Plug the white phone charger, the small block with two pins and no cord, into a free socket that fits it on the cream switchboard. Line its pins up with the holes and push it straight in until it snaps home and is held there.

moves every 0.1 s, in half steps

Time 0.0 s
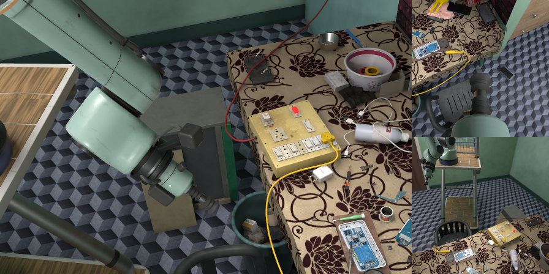C544 R487650368570567475486479403040e424531360

R498498502
R500502506500498500500
R503508514502496502500
R511520531502492506500
R518532549504488508500
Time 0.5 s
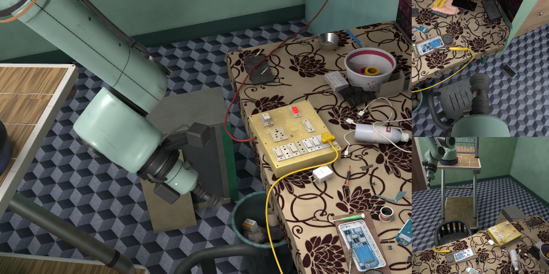C544 R489654373569570479491480403040e427533360

R525544565506482510500
R528552575506480510500
R530556580506478510500
R530556580508476510500
R530556580508476508500
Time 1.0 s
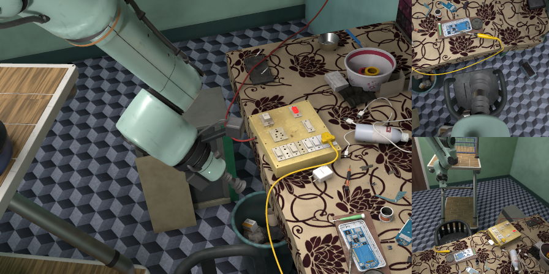C544 R498669394564577497513486402040e443545362

R530556580506478508500
R530556580506478506500
R530556582506476504500
R530556580504476504500
R530556580504476504500
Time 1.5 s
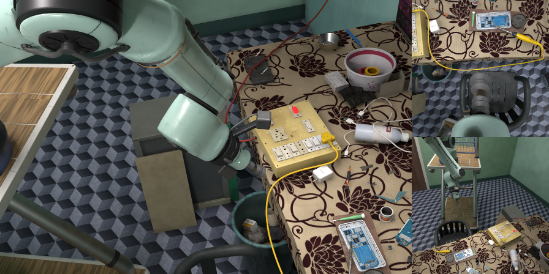C544 R507686416558580515536491407040e459562369

R530556580506476502500
R532556578506476502500
R532556580504476500500
R530556580502476498500
R530556580502476498500e533560554
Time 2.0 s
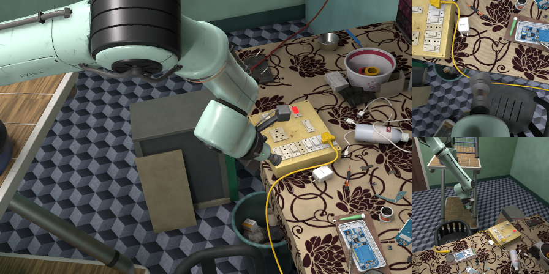C544 R516703438552580530556495417040e471579381

R530554580504476498500e529562555
R530554578504476496500e525566553
R530556578502478494500e521568555
R530556580502478494500
R530556578502476494500
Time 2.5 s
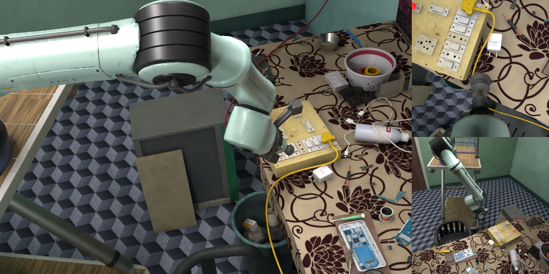C544 R524717458547578542572495430040e478598397

R529552571500478494500
R525546565500482494500
R518532551500486494500
R511520531500492494500
R505508516
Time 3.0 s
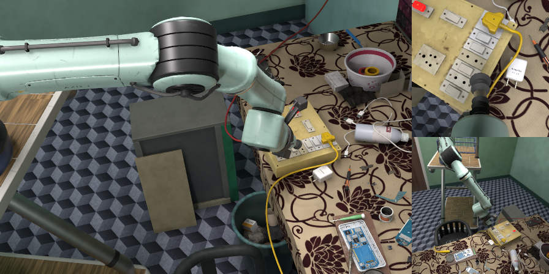C544 R531730474543575550581491443040e479612410

hold
R500498500500500500500
hold
hold
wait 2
R498494498
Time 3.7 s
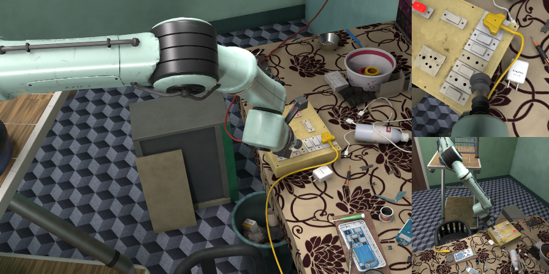C544 R531730475543575550582491443040e479613411

hold
hold
hold
R504500496498496500500
R512500493492494502500
R525504487486490505500
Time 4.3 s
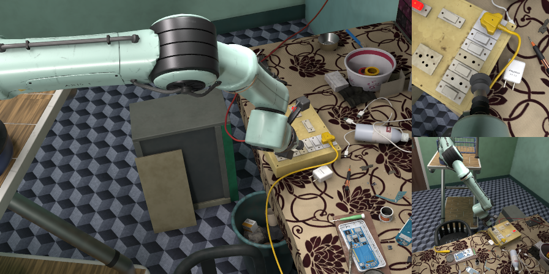C544 R532730473542577549583490445040e479612413

R533508482482486507500
R537514480476482507500
R535520482472480507500
R529522485470480509500
R523524487470480509460
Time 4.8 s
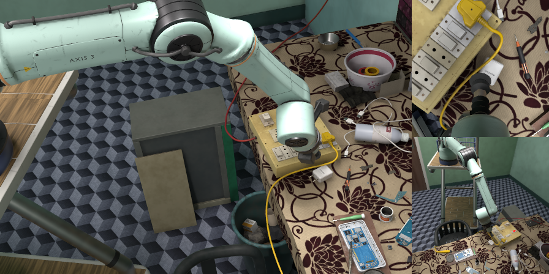C544 R542735468528589535592486463040e475615437

R514526491472480509500
R508526494472480509500
R506526496470480507500
R504526498470480507500
R500524498474482507500
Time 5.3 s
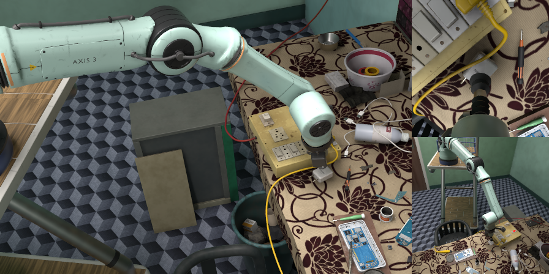C544 R545743467515598513598487486000e468632449

R498522498480484507500
R500518498488490503500
R498514500
R498508500
hold
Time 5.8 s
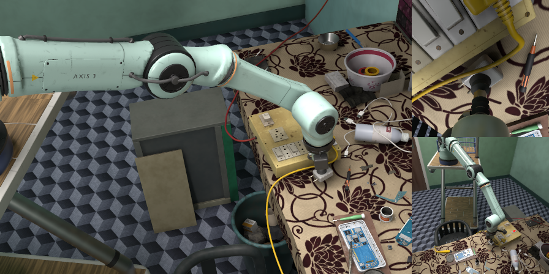C544 R545747467511599504599489495000e464644450

R498502500
hold
hold
R498500496
R496498494
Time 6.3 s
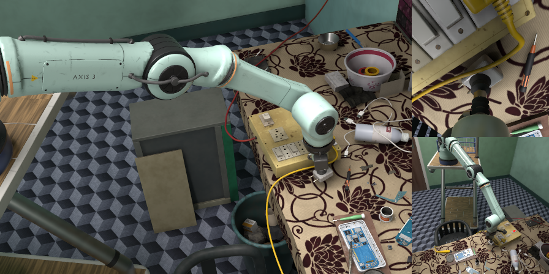C544 R545747467512599504599489495000e464645449

R493496488
R491492486502500498500
R487484483507502488500
R487476483509504476500
R485470489512504469500
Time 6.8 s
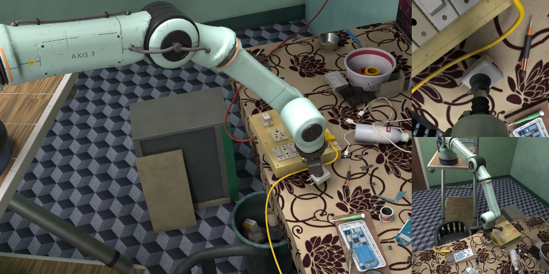C544 R542744463524597509597476492000e467629452

R484466495514504467500
R484466501514504467500
R484468507514504465500
R483470513514504465500
R483472515514504465500e504474492
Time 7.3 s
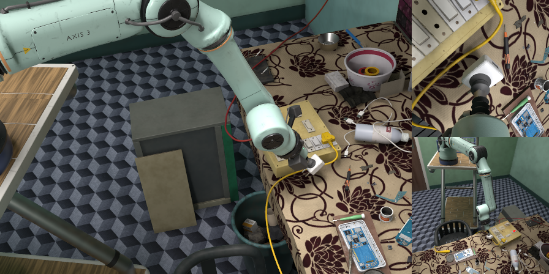C544 R537736464555581519584448484000e469612452

R481474515516504465500e502486494
R479478517516504465500e502498496
R481480521514504465500
R479482523514504465500
R479484523516504465500
